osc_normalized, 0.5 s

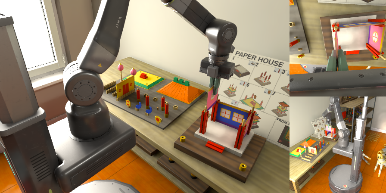R 455 -261 217, 1 0 -100, 9 -100 0, 3. Base. Camera -261 -605 651, 61 61 -52, 70 -72 -2

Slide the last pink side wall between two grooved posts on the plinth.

[0.002, -0.004, -0.207, 0.000, 0.000, 0.000, 1.00, 0.000, 0.000, 0.000]
